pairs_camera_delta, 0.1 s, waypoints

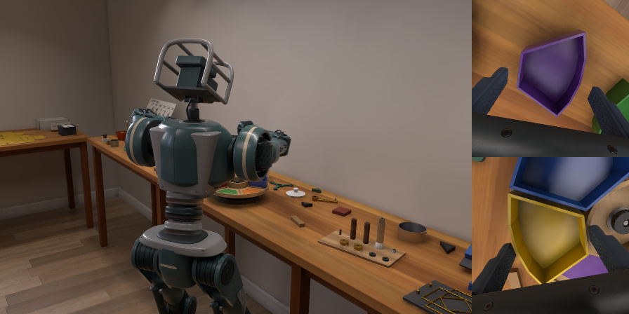R 46 68 2036, 0 97 24, -41 22 -88, 93. L -171 78 2120, -1 97 25, -80 -16 58, 101. Base. Camera 1530, 0 -97 -25

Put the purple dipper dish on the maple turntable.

R: position x=+0 y=+0 z=+0 rotation rx=+0.4 ry=-0.6 rz=-0.2 | L: position x=-1 y=+22 z=+6 rotation rx=+0.1 ry=+0.7 rz=+0.0 | base forward=+0 left=+0 turn_left=+0.0
